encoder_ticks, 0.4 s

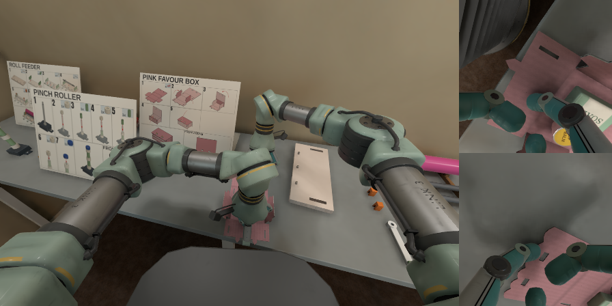R joints 89 12 -99 58 -112 107 15, 582 -84 17, -17 2 -98, -98 8 17, 11, tips 0 -2 148, 17 9 108, -17 10 108. L joints 77 8 -84 116 -144 123 119, 353 -33 15, 0 0 -100, 56 83 0, 11, tips 0 -2 145, 16 -10 108, -17 -9 109. Torso joints 252. Base. Head 3 42. Camera 110 4 514, 74 4 -67, 5 -100 0
3065,2184,926,2704,769,3270,2221,11,0,-2,148,17,9,108,-17,10,108,2918,2143,1089,3369,415,3449,3403,11,0,-2,145,16,-10,108,-17,-9,109,252,0,0,2048,2081,2526

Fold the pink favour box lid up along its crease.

3087,2173,916,2681,787,3311,2187,10,0,1,146,17,9,109,-17,10,109,2916,2144,1086,3368,413,3447,3402,13,0,6,150,16,-10,109,-17,-9,109,251,0,0,2048,2080,2526
